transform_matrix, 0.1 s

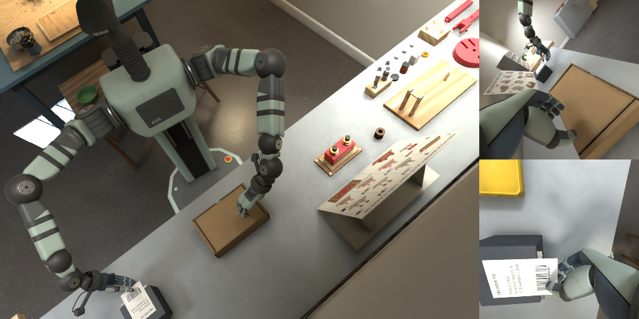R 548 -387 77, 56 71 -43, -40 -23 -89, 7, tips 13 27 104, 18 47 106, 3 47 105, -10 46 102. L 529 94 139, 1 0 -100, -13 99 0, 39, tips 13 -13 104, 18 -65 105, 3 -65 105, -11 -66 102. Base. Camera 903 20 1170, -46 11 -88, 49 86 -15
right matrix: 0.724 -0.402 0.560 0.548 -0.672 -0.226 0.706 -0.387 -0.157 -0.887 -0.434 0.077; gripper: 0.007; thumb: 0.013 0.027 0.104; index: 0.018 0.047 0.106; middle: 0.003 0.047 0.105; ring: -0.010 0.046 0.102
left matrix: -0.991 -0.130 0.008 0.529 -0.130 0.992 0.000 0.094 -0.008 -0.001 -1.000 0.139; gripper: 0.039; thumb: 0.013 -0.013 0.104; index: 0.018 -0.065 0.105; middle: 0.003 -0.065 0.105; ring: -0.011 -0.066 0.102
base: 0.000 0.000 0.000

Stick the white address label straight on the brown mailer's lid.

right matrix: 0.724 -0.403 0.561 0.548 -0.672 -0.226 0.705 -0.387 -0.157 -0.887 -0.434 0.077; gripper: 0.000; thumb: 0.013 0.031 0.105; index: 0.018 0.042 0.106; middle: 0.003 0.042 0.105; ring: -0.010 0.043 0.102
left matrix: -0.991 -0.130 0.007 0.529 -0.130 0.992 0.000 0.095 -0.007 -0.001 -1.000 0.138
